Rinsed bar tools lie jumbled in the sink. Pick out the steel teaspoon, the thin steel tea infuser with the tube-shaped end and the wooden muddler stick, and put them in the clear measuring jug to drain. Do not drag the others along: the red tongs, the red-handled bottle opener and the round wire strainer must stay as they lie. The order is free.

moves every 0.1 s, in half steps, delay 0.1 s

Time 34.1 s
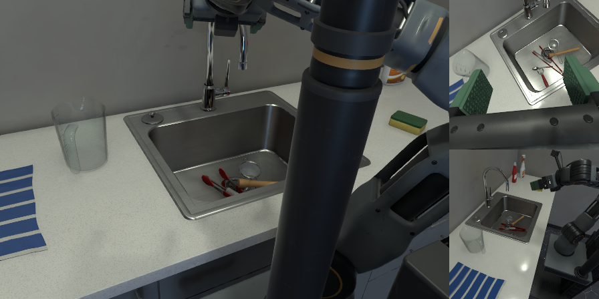C532 R496540414494553585600504505094e574544344

hold
R505506504498502499500
R509516511496504499495
R516528519492508501500
R525542526489512501495
R534556534484518500500
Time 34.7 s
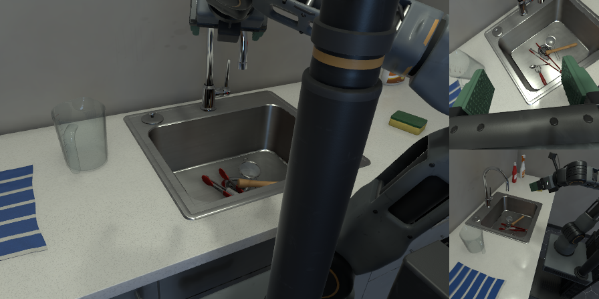C532 R500547418499558581600504499084e572544340

R540568542482524500495
R547578550477528502500
R551588554476532503494
R554592557478538505500
R554592557476540506494
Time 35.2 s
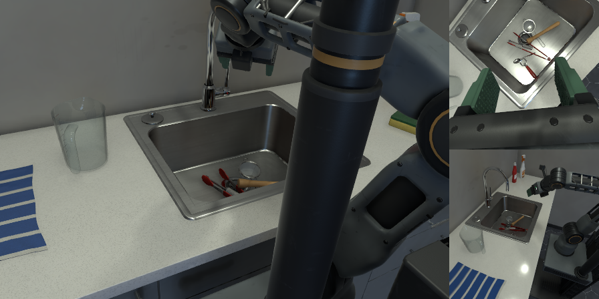C532 R511567430516572567596503473073e562542334

R554592557478540507500
R554592557482542509494
R553592558485544508500
R550594558486544507494
R546596557489542507500
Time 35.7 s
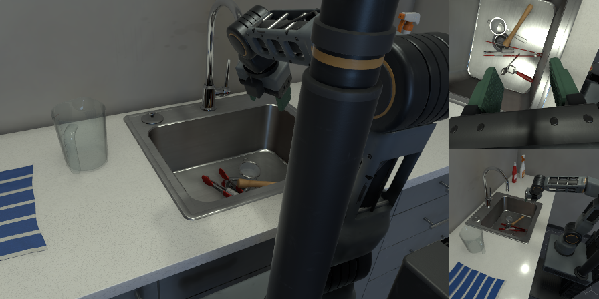C532 R526593446532585542578502437057e545536345

R543596558492542506494
R539598557496542505500
R534602555497542503494
R528604553497540503500
R523606554499536502494
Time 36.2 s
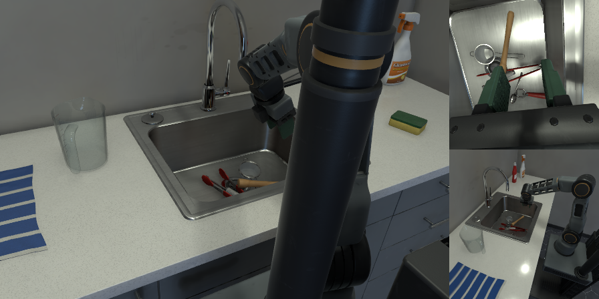C532 R538620461541589522547500412043e536537373

R517606554500534500500
R514608551500532500497
R508602549500526500500
R501592545500518500500
R493576542501510498500
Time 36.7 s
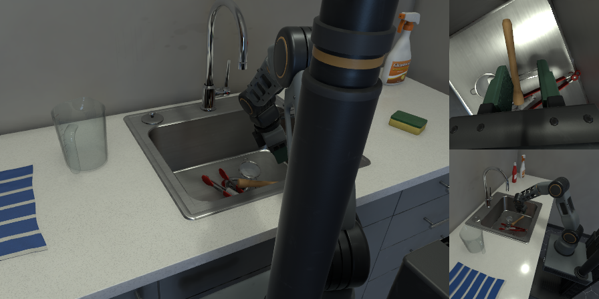C532 R542649475544589508519499402034e532550403

R487562536
R484544528
R487530518
R494518510
hold
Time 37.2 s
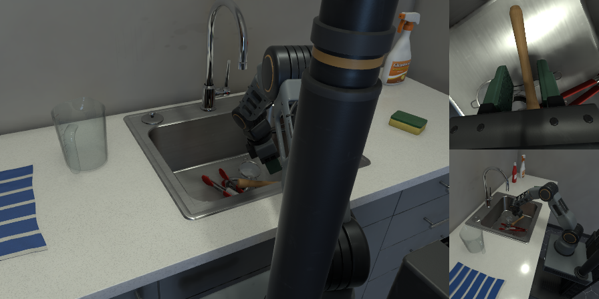C532 R539662482545589507516500401034e530562415

hold
hold
R500500500
R500510500
R500522500500498500500
R497534500500496500500
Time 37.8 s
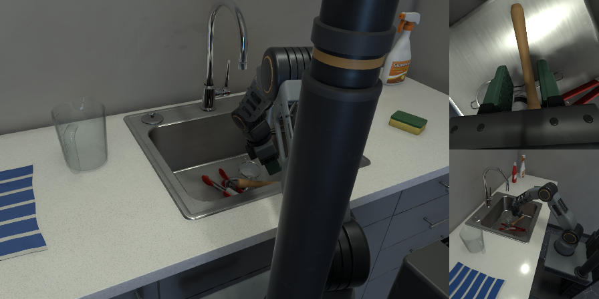C532 R539664483545589507517500401034e529563416

R497542500500496500500
R498540499
R498534499502498501500
R500528500
R500526500
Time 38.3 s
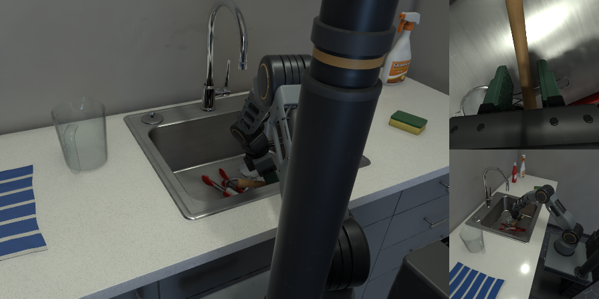C532 R538674483545589509519500402034e528568420

R500522500
R500518500
R500510500
hold
R500500500
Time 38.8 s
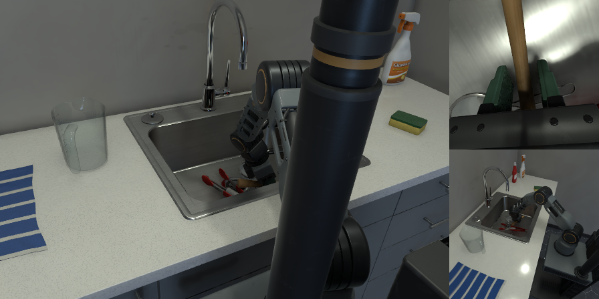C532 R538679483544589509520500402034e528571422

R500500500500500500493
hold
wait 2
R500500500500500500493
R500500500500500500493
R500500500500500500493
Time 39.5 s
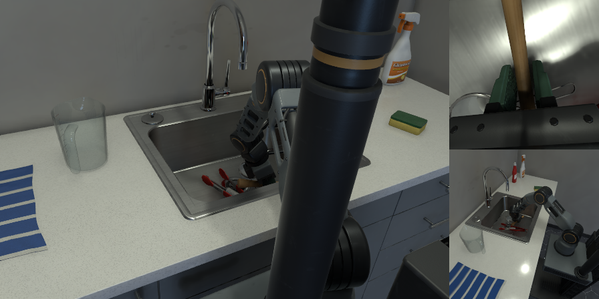C532 R538679483544589509520500402023e528571422

R500500500500500500493
hold
hold
R500500500500500500493
R500500500500500500504
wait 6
R500488500
R500474500
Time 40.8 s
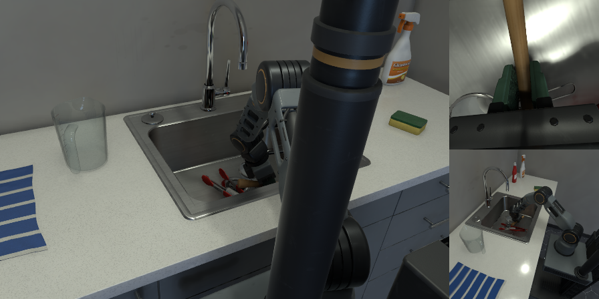C532 R538678483544589509520500402018e528571422

R500458500
R498444499
R498428493
R496416486504500501500
R491402477512502502500
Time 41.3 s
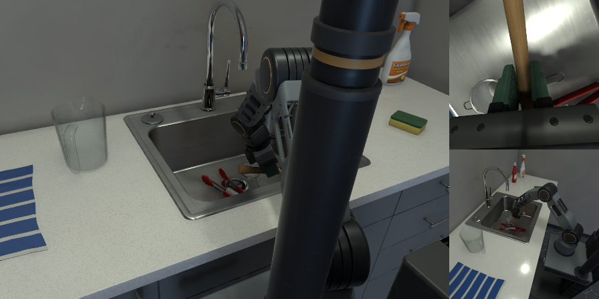C532 R538664482544589510520501402018e529563416

R486394467519504503500
R483390462522504505500
R480388459523504507500
R468388460525506511500
R453392465525506516500
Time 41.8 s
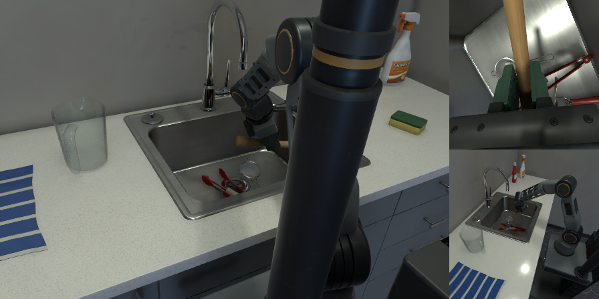C532 R533634472540588526516522404018e531545393

R435402471526504519500
R419412475525504524500
R403422481522504527500
R392430484521504531500
R384442488518504534500
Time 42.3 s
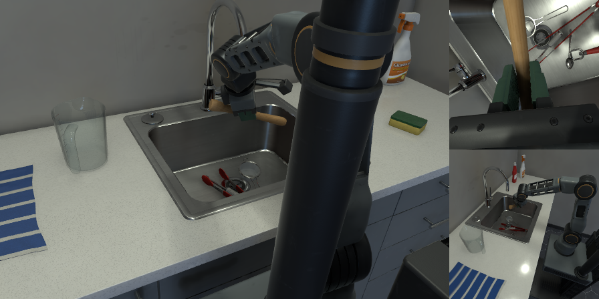C532 R509607464520586547502548412018e534536368

R380448492514504536500
R378452496510502540500
R376454494506502542500
R376452491502502541500
R375454493497502540500
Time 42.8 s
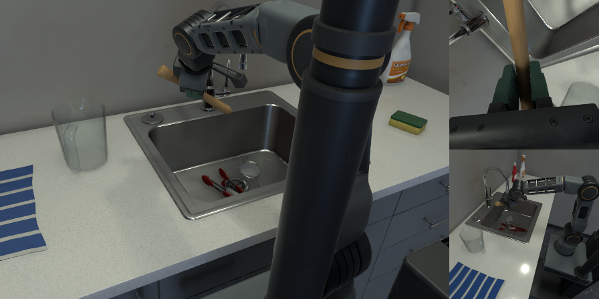C532 R479595462494584554483552417018e533536367

R376454491492502540500
R376454491489500541500
R377452490487500536500
R377454490483500533500
R380456490481498528500
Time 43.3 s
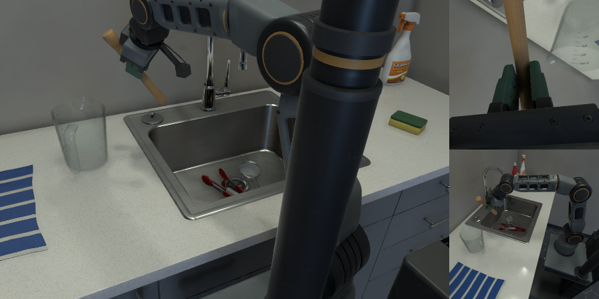C532 R446582459466582546465535413018e524539374

R386458489481498526500
R398464490483500523500
R413472491486500517500
R427486493489498509500
R443498496495498506500
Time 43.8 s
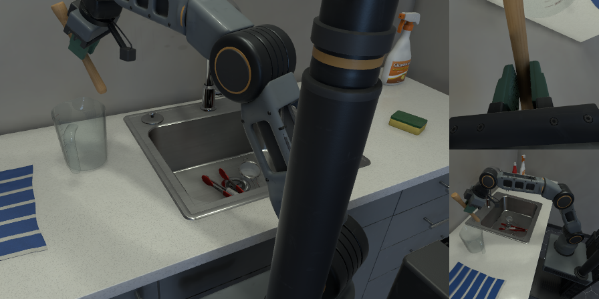C532 R418572455451581533460513409018e509547385

R466510497496500505500
R487516500
R497510500
R500504500
hold
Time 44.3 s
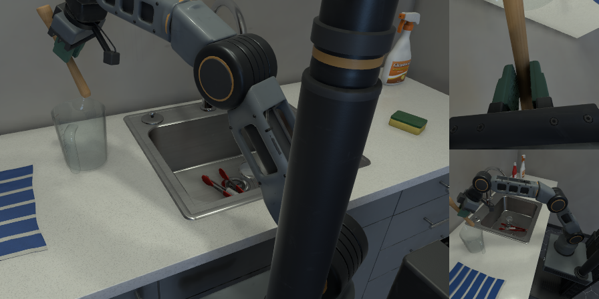C532 R412575455449580531460510409018e503552388

hold
R499512502498500499500
R495528503497500497500
R490546505494500492500
R489560507491500489500
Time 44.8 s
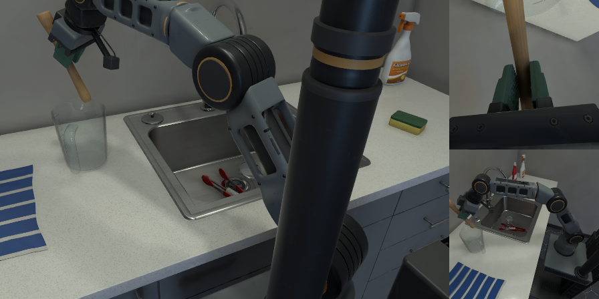C532 R411579455451582530461509409018e502552388

R488576508488502487500
R489586509488502487500
R495586506491502492500
R504578501
R510564498
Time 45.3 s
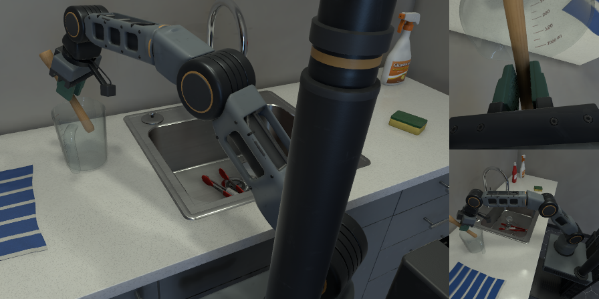C532 R409601457459589522460504408018e496560393

R508552497
R507540498
R506530500
R504522498
R504520498501500498513
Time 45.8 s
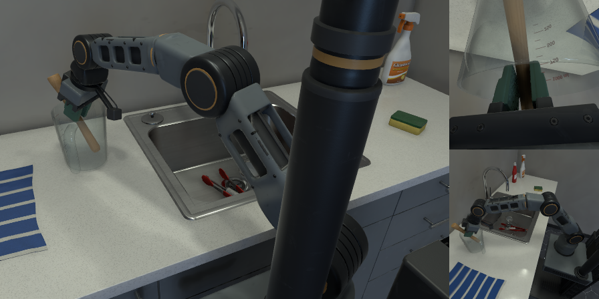C532 R411614456459589522460504408018e497558393

R503510500
hold
R500500500
hold
hold
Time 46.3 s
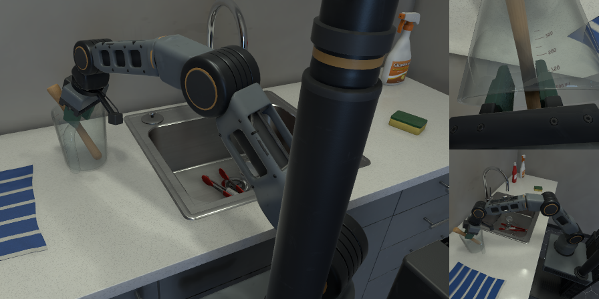C532 R411616456460589523460505408031e497558393

hold
hold
R500486500
R500470500
R498450499
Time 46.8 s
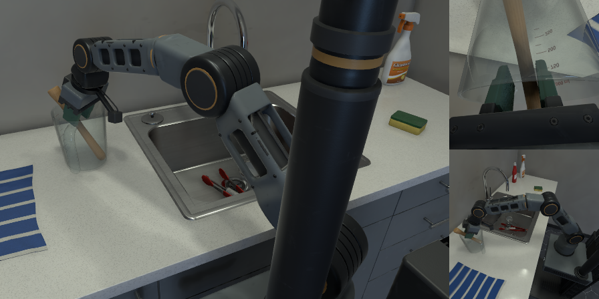C532 R411614456460589523460505408031e497558392

R503438500499502502500
R528436508495510503500
R557446517489524507497
R587476524478548513500
R607506531469568521500
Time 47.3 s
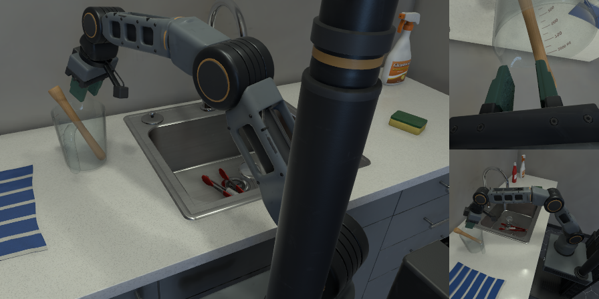C532 R420599459459588523447498415031e502554391

R618520535464582524500
R619522536459590526496
R615522535457594529500
R612524532456594530500
R607528531456594530500
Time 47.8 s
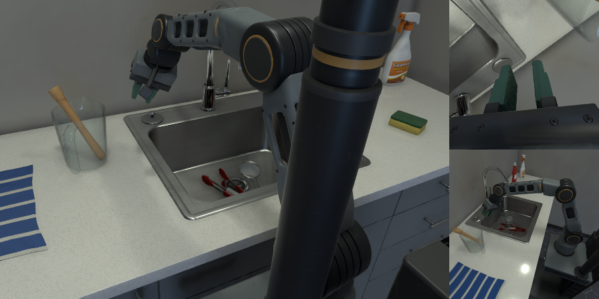C532 R452604468457587526410458489024e519544387

R603534530456594530496
R597546531454594532500
R593554529454594532500
R587568527456594533500
R580580523455592535496
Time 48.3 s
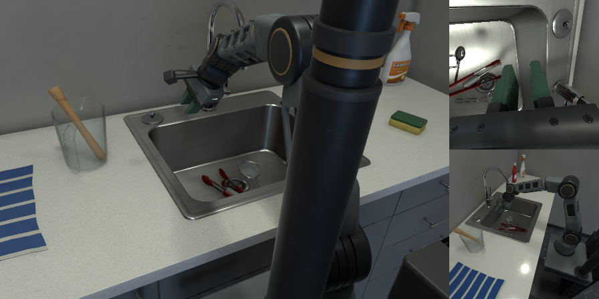C532 R479617477456585528459452578020e528542388

R568594522455590535500
R557606520455590535500
R549614516459584533500
R546614513464576530497
R538608511469560524500
